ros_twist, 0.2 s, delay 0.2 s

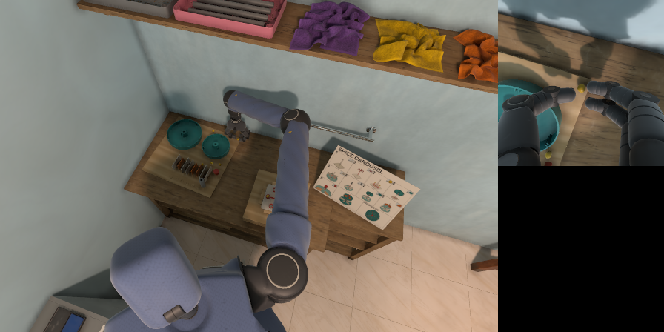R 939 -313 32, 0 -2 -100, -41 -91 2, 16, tips 0 -20 158, 15 18 160, -15 19 160. Base. Camera 25 -134 1371, 46 -13 -88, -27 -96 0

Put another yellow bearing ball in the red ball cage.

twist: {linear: {x: 0.001, y: -0.002, z: -0.020}, angular: {x: 0.00, y: 0.00, z: 0.00}}
gripper: {position: 0.016}
thumb: {thumb_x: 0.000, thumb_y: 0.000, thumb_z: 0.000}
index: {index_x: 0.000, index_y: 0.000, index_z: 0.000}
middle: {middle_x: 0.000, middle_y: 0.000, middle_z: 0.000}
cmd_vel: {linear: {x: 0.000, y: 0.000}, angular: {z: 0.00}}
